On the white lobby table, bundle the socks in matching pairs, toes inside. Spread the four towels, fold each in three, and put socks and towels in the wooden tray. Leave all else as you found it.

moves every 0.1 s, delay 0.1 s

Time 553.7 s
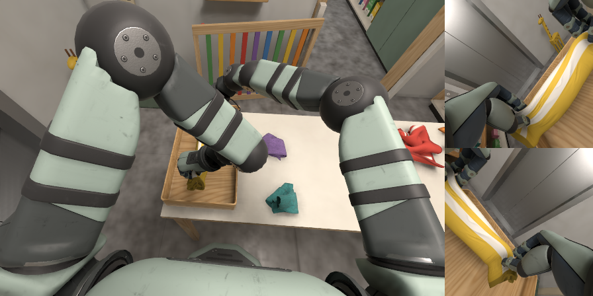C559 R484632355497600500400497503002t523525605i519542605m504537604r489538603e550560303 L479633311496600501599505484006t507476604i518459605m505457607r490459604e475533295 E505558

R506516497 L508516497
R508520497500498500500 L512520496500499499500
R508519498 L513520496500499499500
R508519497501498500500 L513521495499499499500
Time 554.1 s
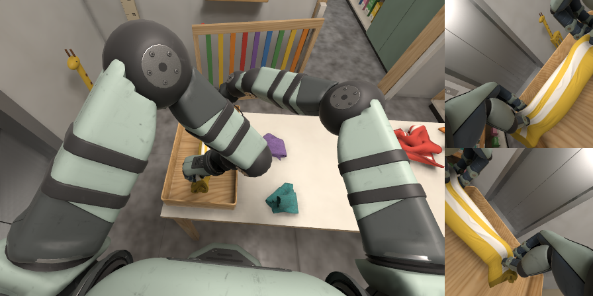C559 R486639354497600499400497501002t523525605i518542605m504537604r489538603e551562303 L481639310495600502599505486006t507476604i518459605m505457607r490459604e479537296 E505558

R507520497501498500500 L512521495499499499500e509523507
R504520498 L508522496e506524509
R501521500 L504523498e502524510
R499521500 L502523498e502522508
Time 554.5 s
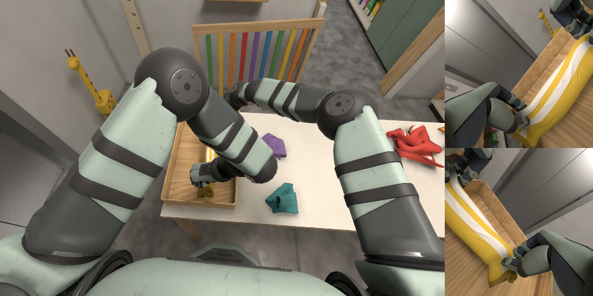C559 R489648353497600499400497499002t523525605i518542605m504536604r489538603e552569304 L485649309494600502599506488006t507476604i518459605m505457607r490459604e483548299 E505558

R499522500 L501523498
R499520500 L502522498
R500520499 L502522498e501522506
R500517499 L502519498
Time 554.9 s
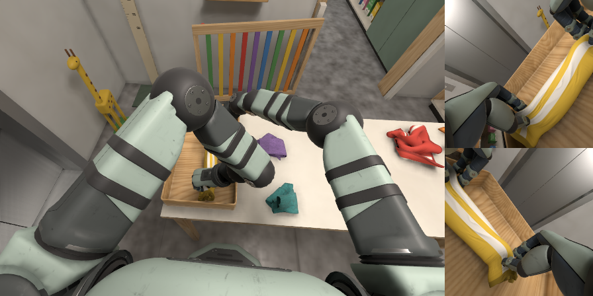C559 R489656353497600499400497499002t523525605i518542605m504536604r489538603e550574304 L485656309494600502599506488006t507476604i518459605m505457607r490459604e485554300 E505558

R499513499 L502515498
R499510500 L502513498
R500510499 L502512497e498513504
R500506499 L502508497
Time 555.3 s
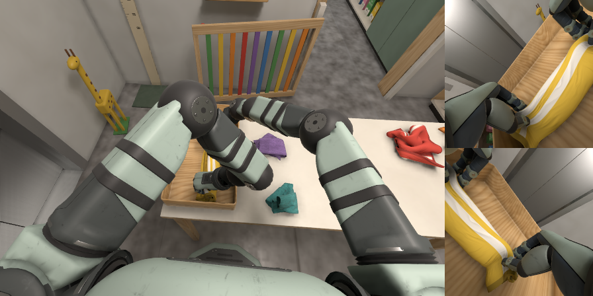C559 R489662353497600499400497499002t523525605i518542605m504536604r489538603e548579304 L485662309494600502599506488006t507476604i518459605m505457607r490459604e486560301 E505558

hold
hold
hold
R500502500 L501504498
R500504500 L501506498
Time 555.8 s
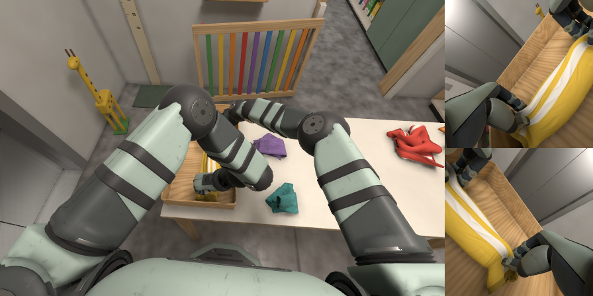C559 R489663353497600500400497499002t523525605i518542605m504537604r489538603e548580304 L485663309494600502599506488006t507476604i518459605m505457607r490459604e485563302 E505558

R500505500 L502507498
R501505499 L503507498
R501504499
L502504498
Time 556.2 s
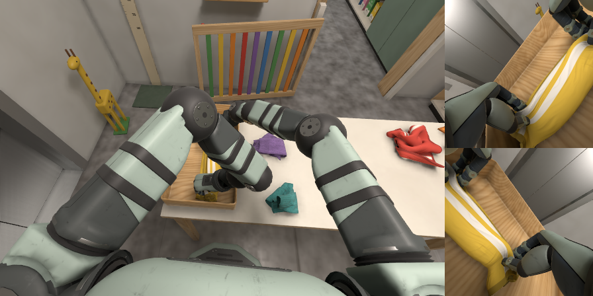C558 R489665354497600500400497499002t523525605i518542605m504537604r489538603e547582304 L485665310494600502599506488006t507476604i518459605m505457607r490459604e486564303 E505558

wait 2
Rt494532486m500493496r500501500 Lt509468488r501506497
Rt493521493i498492496m499504500r499509501 Lt507478494i499507497m499503497r499496499
Rt491498499i500514501m499523502r497526503 Lt506501500i501484502m498481501r498479501
Rt490481500i500529500m499536502r500531500 Lt506518501i500471501m499473499r499469499
